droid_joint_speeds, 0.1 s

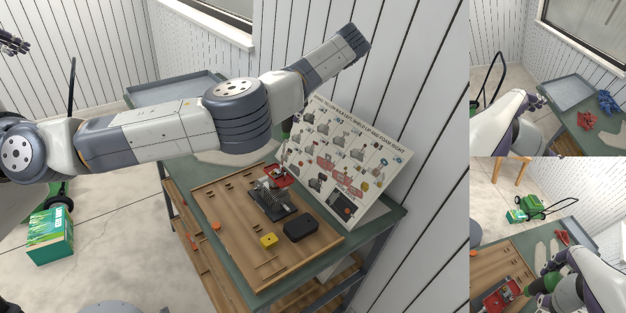R joints -39 107 36 50 140 -98 -92, 448 -617 353, 1 0 -100, 38 92 0, 28, tips 15 25 125, 24 66 126, 7 70 126, -10 40 66, -21 39 60. L joints 47 71 -15 121 80 -73 85, 519 273 436, 25 -72 -64, -91 -41 11, 96, tips 15 12 123, 21 -106 124, 4 -106 125, -13 -107 122, -28 -104 102. Torso joints 789. Camera -219 -630 739, 75 18 -63, 23 -97 0

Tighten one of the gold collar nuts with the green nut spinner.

[-0.04, 0.03, 0.00, -0.02, 0.03, 0.01, 0.00, 0.87, 0.010, 0.062, -0.015, 0.000, -0.019, -0.007, 0.000, -0.024, -0.018, 0.001, -0.002, -0.011, -0.004, 0.001, -0.010, 0.00, -0.02, -0.02, -0.03, -0.01, 0.00, -0.02, 0.00, 0.000, 0.000, 0.000, 0.000, 0.000, 0.000, 0.000, 0.000, 0.000, 0.000, 0.000, 0.000, 0.000, 0.000, 0.000, 0.000]
